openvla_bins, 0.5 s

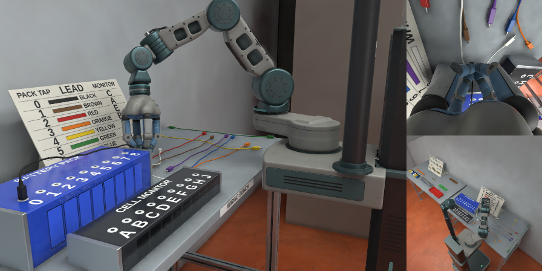R -171 46 1026, 6 100 -5, 48 -7 -88, 0, tips 0 -8 158, 11 0 160, 0 8 159, -11 0 160. Base. Camera 360, -1 -97 -23

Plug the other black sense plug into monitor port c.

130 129 134 128 128 128 61 128 92 138 170 128 144 128 173 144 85 128 145 128 128 128
